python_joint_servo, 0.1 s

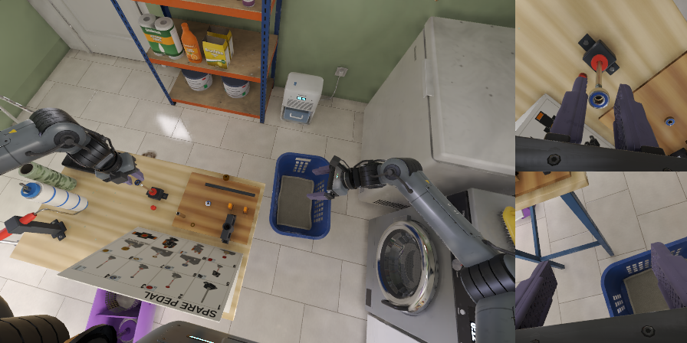R joints 50 40 -72 75 -57 12 -149, 499 -136 94, -3 65 -76, 99 -8 -11, 94. L joints 81 83 -103 110 -69 -9 -29, 351 469 172, 0 0 -100, 58 -81 0, 29. Torso joints 537. Base. Camera 215 13 844, 35 8 -93, 23 -97 0
right.servo_j([0.881, 0.692, -1.255, 1.311, -0.994, 0.207, -2.592])
right.gripper.move(0.094)
left.servo_j([1.411, 1.448, -1.800, 1.920, -1.211, -0.149, -0.502])
left.gripper.move(0.029)
torso.move(0.537)
base.move(0.000, 0.000, 0.000)

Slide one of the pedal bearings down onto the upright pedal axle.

left.servo_j([1.410, 1.449, -1.800, 1.920, -1.211, -0.148, -0.502])
left.gripper.move(0.012)
